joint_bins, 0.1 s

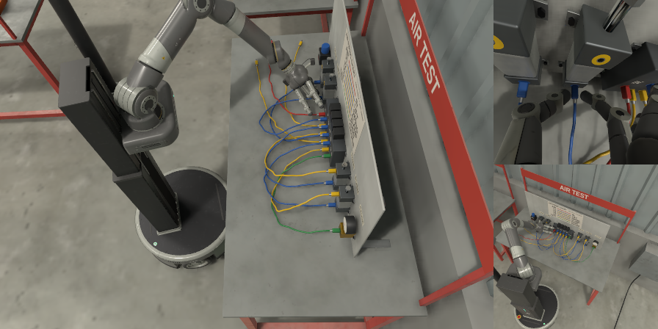R joints -41 61 -30 92 128 -17 8, 771 96 73, 58 -36 -73, -26 -93 26, 17, tips 0 -21 175, 30 126 155, 0 18 178, -30 124 158. Torso joints 866. Base. Camera 342 -923 1368, 3 50 -87, 97 -21 -8

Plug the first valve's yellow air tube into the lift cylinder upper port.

117 124 118 139 119 140 133 32 128 127 129 128 128 128 128 128 128 128 128 128 128 128 128 128
